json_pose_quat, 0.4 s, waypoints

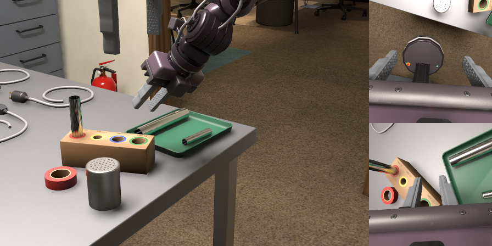R 623 -281 111, 65 -2 -76, -45 -82 -36, 29. L 510 -48 311, 0 0 -100, 0 -100 0, 110. Camera 154 575 482, 38 -84 -39, -91 -41 0
{"right": {"position": [0.623, -0.281, 0.111], "rotation": [0.096, -0.893, 0.286, -0.334], "gripper": 0.029}, "left": {"position": [0.510, -0.048, 0.311], "rotation": [0.001, -1.000, 0.000, 0.001], "gripper": 0.110}}

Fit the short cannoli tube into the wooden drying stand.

{"right": {"position": [0.576, -0.352, 0.111], "rotation": [0.171, -0.822, 0.524, -0.140]}, "left": {"position": [0.510, -0.048, 0.312], "rotation": [0.000, -1.000, 0.000, 0.000]}}
